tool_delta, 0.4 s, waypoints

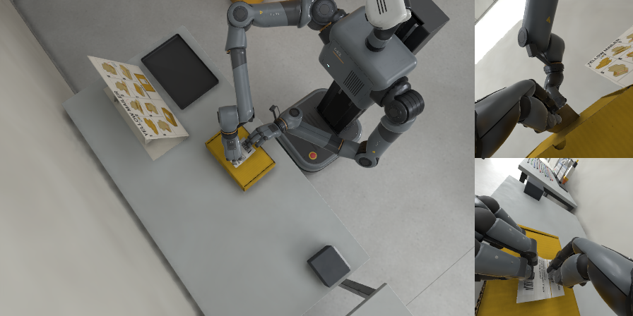R -6 1417 335, 0 100 -2, 13 -2 -99, 0, tips 16 45 123, 24 53 124, 6 51 123, -14 42 57. L 47 1399 380, -70 47 -54, 39 88 26, 0, tips 17 -40 123, 24 -54 124, 6 -53 125, -13 -42 60. Base. Camera 1511, 0 97 22, 100 0 0

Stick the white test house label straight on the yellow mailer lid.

R500498512501501500501t503519491i499488495m500493496r500500500 L500501503500499499501t501495499i500502500m500504498r500500500 B500500500
